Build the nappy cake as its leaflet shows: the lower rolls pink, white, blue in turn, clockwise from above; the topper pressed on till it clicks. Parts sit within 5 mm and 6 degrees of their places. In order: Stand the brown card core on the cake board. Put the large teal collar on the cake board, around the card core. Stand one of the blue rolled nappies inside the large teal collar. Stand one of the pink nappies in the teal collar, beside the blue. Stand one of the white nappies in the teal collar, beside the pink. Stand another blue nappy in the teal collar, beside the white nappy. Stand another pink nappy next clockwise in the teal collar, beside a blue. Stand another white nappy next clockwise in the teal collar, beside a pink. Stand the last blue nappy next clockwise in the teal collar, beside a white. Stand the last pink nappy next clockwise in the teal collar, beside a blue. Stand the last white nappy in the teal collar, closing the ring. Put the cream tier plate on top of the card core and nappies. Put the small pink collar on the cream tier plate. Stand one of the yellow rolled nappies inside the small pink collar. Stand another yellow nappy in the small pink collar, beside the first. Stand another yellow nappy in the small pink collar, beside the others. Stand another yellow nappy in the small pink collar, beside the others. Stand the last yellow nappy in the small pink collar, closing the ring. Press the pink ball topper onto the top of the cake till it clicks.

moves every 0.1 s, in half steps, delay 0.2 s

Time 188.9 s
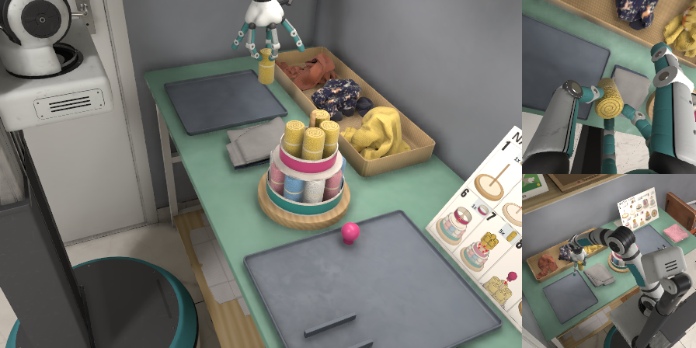C540 R504638543510599499482500402039t500473646i592470644m517523646r484522646l400468640e436512493

R523460400
R523458400498502500500
R523458400500504500500
R521460400r503495498
R523458402498502500500
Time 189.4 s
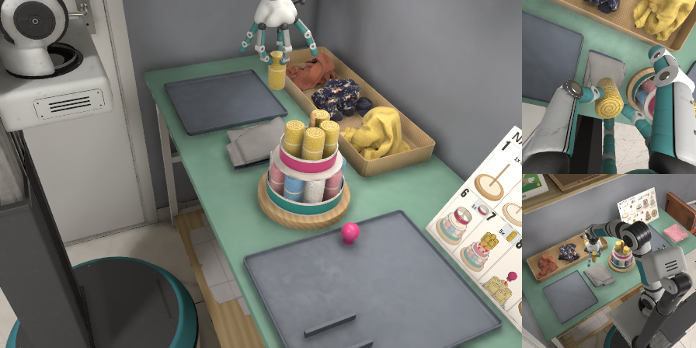C540 R511627516510599498479500402038t500474646i589471645m516522646r484522646l400468640e432504478

R523458402498502500500
R523460400498504500500
R521462400
R521466402500502500500
R521478408500502500500
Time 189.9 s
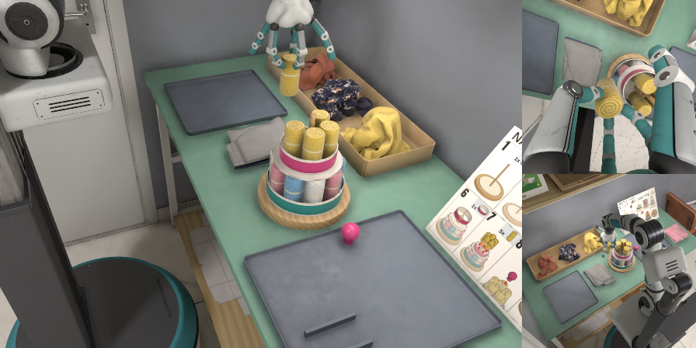C540 R517617489510600498477500403038t500474645i589471645m516522646r484522646l400468640e428500467

R515498432
R508514460498502500500
R502512481
R499504494
hold
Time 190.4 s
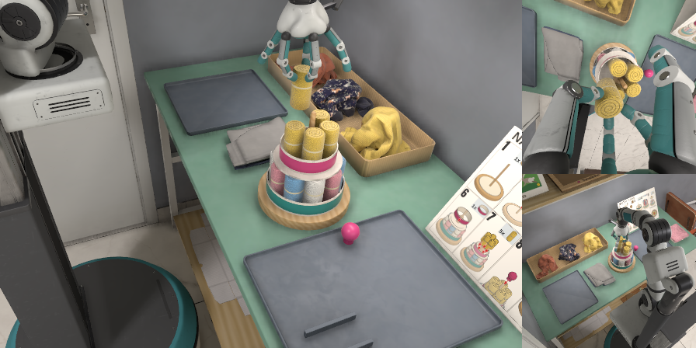C540 R522614469509600498475500403038t500474645i589471645m516522646r484521646l400468640e429500460

hold
hold
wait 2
R498500500
hold
hold
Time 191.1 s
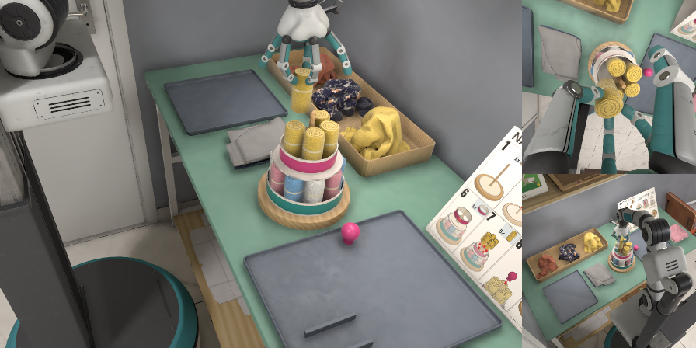C540 R522614468509600497475500403037t500474645i589471645m516522646r484521646l400468640e429500460

Rm499496499
hold
R500506498
R500522498498500498500
R500534498496500499500
R500540500m497498498
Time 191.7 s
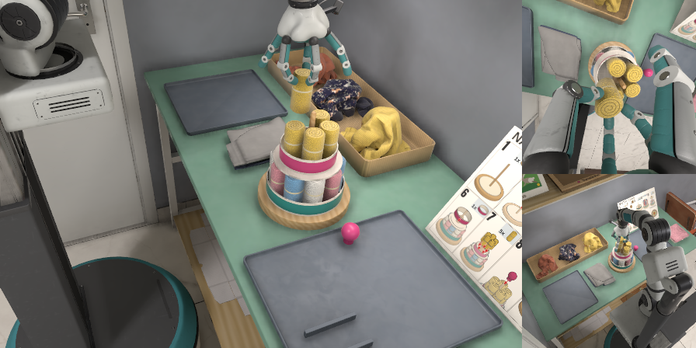C540 R522615469509600497475500403037t500474645i589471645m517521646r484521646l400468640e430500460

R498544498
R498544498
R498542498
R498540498
R498540498500500502500
